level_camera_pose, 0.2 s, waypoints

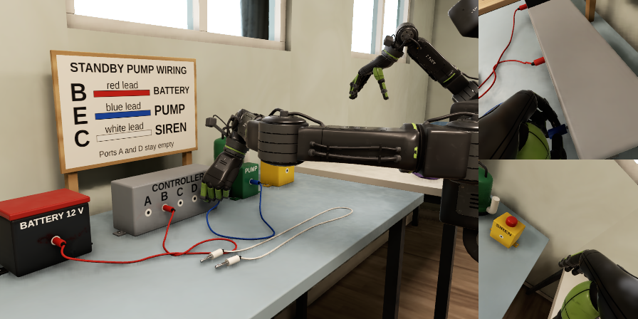R 439 47 1377, 0 100 0, -77 0 64, 96, tips 15 -12 123, 21 106 124, 4 106 125, -13 107 122, -28 104 102. L -68 311 1041, -8 90 42, 56 -31 77, 1, tips 15 -35 105, 19 -57 108, 7 -45 62, -10 -43 56, -22 -42 51. Base. Camera 352, 0 19 98, 100 0 0
R610512594500600500423500564096t500500500i500500500m500500500r500500500l500500500 L483578510492590542556469577001t500500500i500500500m500500500r500500500l500500500 B500500500

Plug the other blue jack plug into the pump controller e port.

R609512594500600500423500564096 L481578512492590543556469577000t506484492i503517490l501500501
